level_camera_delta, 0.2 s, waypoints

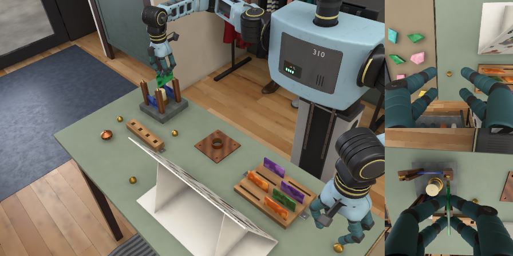R -174 688 1082, 0 100 0, 71 0 -70, 0, tips 19 -8 130, 19 7 131, -19 7 130, -19 -8 130. L 240 644 370, 0 100 0, -67 0 74, 34, tips 19 25 131, 19 -25 131, -19 -25 131, -19 25 131. Base. Camera 895, -6 67 74, 100 10 0

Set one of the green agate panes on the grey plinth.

R501507501500501500500t500515493i500476486m500478488r500523487 L500500500500500500500t500500500i500500500m500500500r500501500 B500500500
